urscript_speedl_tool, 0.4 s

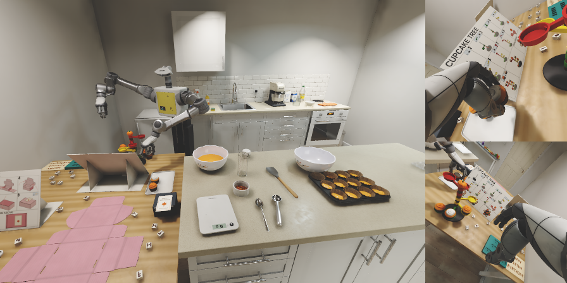R -911 401 1454, 0 100 0, 20 0 -98, 74, tips 11 6 134, 26 95 135, 7 96 135, -11 44 71. L -474 619 1142, 0 100 0, 71 0 70, 46, tips 13 -19 134, 26 -81 136, 7 -82 135, -11 -45 66. Base. Camera 779, 0 41 91, 100 1 0

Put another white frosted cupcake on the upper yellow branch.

speedl(in_tool([-0.001, -0.001, 0.000, 0.00, 0.00, 0.00]), a=5) # right
rq_move(74) # right
set_thumb([0.000, 0.000, 0.000]) # right
set_index([0.000, 0.000, 0.000]) # right
set_middle([0.000, 0.000, 0.000]) # right
set_ring([0.000, 0.000, 0.000]) # right
speedl(in_tool([0.147, -0.119, -0.171, 0.00, -0.01, 0.04]), a=5) # left
rq_move(180) # left
set_thumb([0.000, -0.004, 0.002]) # left
set_index([0.000, 0.000, 0.000]) # left
set_middle([0.000, 0.000, 0.000]) # left
set_ring([0.000, 0.000, 0.000]) # left
set_base([0.000, 0.000, 0.000])
